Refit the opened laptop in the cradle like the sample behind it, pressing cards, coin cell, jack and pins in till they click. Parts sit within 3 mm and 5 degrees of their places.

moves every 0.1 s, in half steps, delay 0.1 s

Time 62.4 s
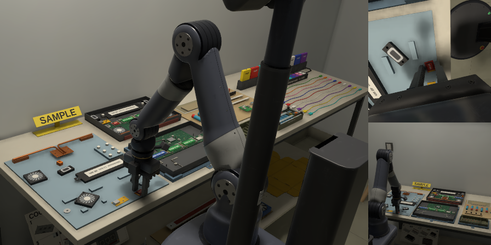C527 R483706525500600500581500441021e512573497

hold
hold
R502490498
R502476498500500500490
R500454500
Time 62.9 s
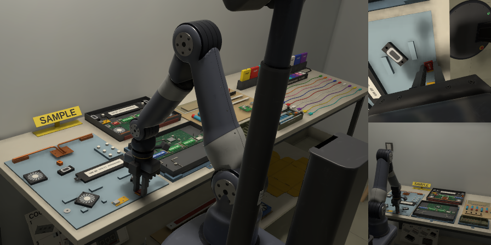C527 R484704524501600500581500441020e514571496

R502438502
R509432513
R516436531
R535452564
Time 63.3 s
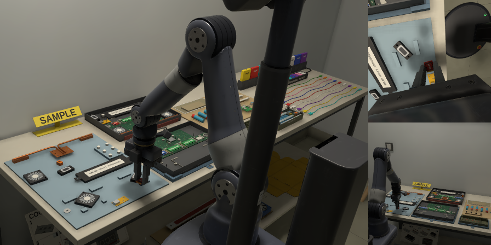C527 R485690528500600500581500441020e523566489

R551474592500502500500
R560490610500504500500
R565498617500506500500
R567500621500506498500
